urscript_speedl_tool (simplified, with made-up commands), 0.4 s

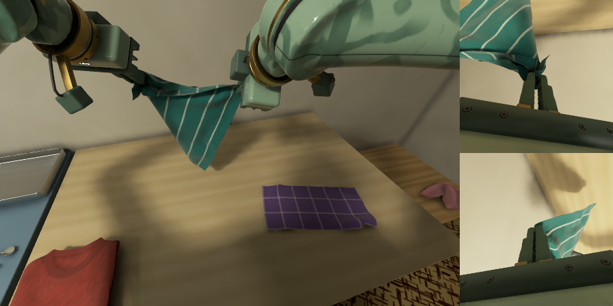R 26 164 375, -23 61 76, -9 76 -64, 2. L -183 144 378, 13 67 73, -98 0 18, 7. Base. Head 0 42. Camera 1281, 0 67 74, 100 0 0

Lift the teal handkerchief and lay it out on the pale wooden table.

right: speedl(in_tool([0.004, -0.054, -0.006, -0.06, 0.15, -0.26]), a=5)
right: rq_move(248)
left: speedl(in_tool([-0.001, 0.001, 0.003, 0.00, 0.00, 0.00]), a=5)
left: rq_move(245)
set_base([0.000, 0.000, 0.000])
set_head([0.00, 0.00])
